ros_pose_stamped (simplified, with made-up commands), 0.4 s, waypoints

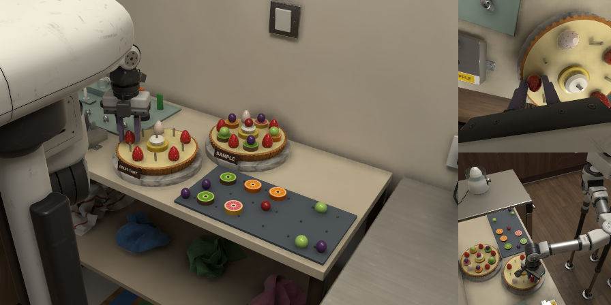R 721 292 66, 0 0 -100, 49 -87 0, 31. Base. Camera -147 -550 729, 73 45 -51, 54 -84 3
pose: {position: {x: 0.7212, y: 0.2924, z: 0.0661}, orientation: {x: -0.967, y: -0.255, z: -0.002, w: 0.002}}
gripper: {position: 0.0306}
base: {forward: 0.0000, left: 0.0000, turn_left: 0.000}

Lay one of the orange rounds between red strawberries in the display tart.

pose: {position: {x: 0.7200, y: 0.2920, z: 0.0762}, orientation: {x: -0.967, y: -0.255, z: 0.001, w: -0.002}}
gripper: {position: 0.0414}
base: {forward: 0.0001, left: 0.0002, turn_left: 0.000}
